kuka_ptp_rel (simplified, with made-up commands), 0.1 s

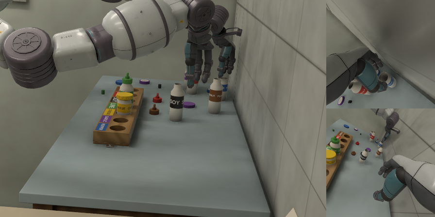R joints 96 19 -50 66 82 -82 -39, 878 -1 218, 0 0 -100, 23 97 0, 64, tips 22 16 154, 34 100 155, 9 100 155. L joints 118 42 -111 52 65 -77 94, 925 585 126, -1 1 -100, -23 -97 -1, 57, tips 21 -19 153, 34 -96 155, 9 -97 155. Torso joints 454. Base. Camera 1040 -1432 554, -17 94 -29, 98 20 7

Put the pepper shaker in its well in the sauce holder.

R: GRIP(64.2)
L: PTP_REL {A1 -0.83, A2 0.02, A3 0.30, A4 -0.01, A5 -0.20, A6 0.53, A7 0.56}
L: GRIP(57.2)
